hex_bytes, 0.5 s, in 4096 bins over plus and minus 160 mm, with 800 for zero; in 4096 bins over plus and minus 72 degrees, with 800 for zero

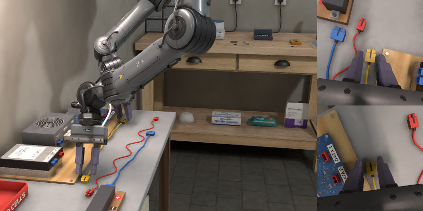R -126 539 1453, 13 94 32, 92 0 -40, 30. L -197 539 1019, -6 88 -47, -99 0 12, 30. Base. Camera 562, 0 33 95, 100 0 0

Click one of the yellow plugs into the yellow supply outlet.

7F386A872800800800AF67F37C485D8058017FCAF6800800800
